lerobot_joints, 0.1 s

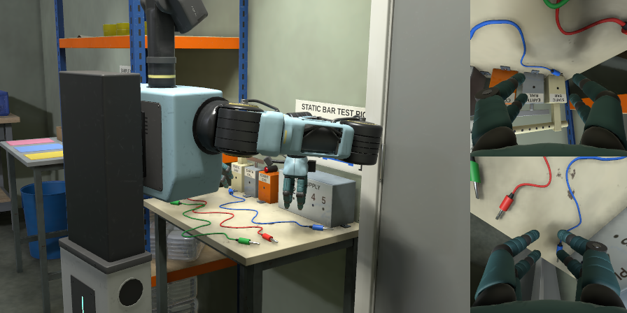R joints 81 28 -86 99 81 -88 38, 458 -54 910, 3 4 -100, 84 53 5, 26, tips 19 -21 131, 19 21 131, -19 21 131, -19 -21 131. L joints 38 78 -59 130 23 -65 -14, 496 319 904, 70 16 -69, -20 98 3, 70, tips 19 43 131, 19 -43 131, -19 -43 131, -19 43 131. Torso joints 683. Base. Camera -644 -986 1326, 67 72 -20, 73 -68 1
{"right_j1.pos": 80.9, "right_j2.pos": 28.4, "right_j3.pos": -86.4, "right_j4.pos": 99.4, "right_j5.pos": 80.9, "right_j6.pos": -87.5, "right_j7.pos": 38.4, "right_grip.pos": 23, "right_thumb_x.pos": 18.6, "right_thumb_y.pos": -21.0, "right_thumb_z.pos": 131.3, "right_index_x.pos": 18.6, "right_index_y.pos": 20.9, "right_index_z.pos": 131.2, "right_middle_x.pos": -18.6, "right_middle_y.pos": 20.9, "right_middle_z.pos": 131.2, "right_ring_x.pos": -18.6, "right_ring_y.pos": -20.9, "right_ring_z.pos": 131.2, "left_j1.pos": 37.7, "left_j2.pos": 77.8, "left_j3.pos": -59.1, "left_j4.pos": 130.5, "left_j5.pos": 22.9, "left_j6.pos": -65.5, "left_j7.pos": -13.9, "left_grip.pos": 63, "left_thumb_x.pos": 18.6, "left_thumb_y.pos": 43.2, "left_thumb_z.pos": 131.2, "left_index_x.pos": 18.6, "left_index_y.pos": -42.8, "left_index_z.pos": 131.2, "left_middle_x.pos": -18.6, "left_middle_y.pos": -42.9, "left_middle_z.pos": 131.2, "left_ring_x.pos": -18.6, "left_ring_y.pos": 42.9, "left_ring_z.pos": 131.2, "t1.pos": 682.7, "forward.pos": 0.0, "left.pos": 0.0, "turn_left.pos": 0.0}

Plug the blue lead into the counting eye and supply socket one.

{"right_j1.pos": 79.6, "right_j2.pos": 28.3, "right_j3.pos": -87.1, "right_j4.pos": 96.4, "right_j5.pos": 79.7, "right_j6.pos": -85.6, "right_j7.pos": 35.2, "right_grip.pos": 23, "right_thumb_x.pos": 18.6, "right_thumb_y.pos": -21.8, "right_thumb_z.pos": 131.2, "right_index_x.pos": 18.6, "right_index_y.pos": 21.2, "right_index_z.pos": 131.3, "right_middle_x.pos": -18.6, "right_middle_y.pos": 21.2, "right_middle_z.pos": 131.3, "right_ring_x.pos": -18.6, "right_ring_y.pos": -21.1, "right_ring_z.pos": 131.3, "left_j1.pos": 46.5, "left_j2.pos": 60.6, "left_j3.pos": -55.7, "left_j4.pos": 115.8, "left_j5.pos": 36.6, "left_j6.pos": -90.3, "left_j7.pos": -15.3, "left_grip.pos": 63, "left_thumb_x.pos": 18.6, "left_thumb_y.pos": 42.7, "left_thumb_z.pos": 130.6, "left_index_x.pos": 18.6, "left_index_y.pos": -43.7, "left_index_z.pos": 130.6, "left_middle_x.pos": -18.6, "left_middle_y.pos": -43.7, "left_middle_z.pos": 130.6, "left_ring_x.pos": -18.6, "left_ring_y.pos": 43.7, "left_ring_z.pos": 130.6, "t1.pos": 682.7, "forward.pos": 0.1, "left.pos": -0.1, "turn_left.pos": 0.0}
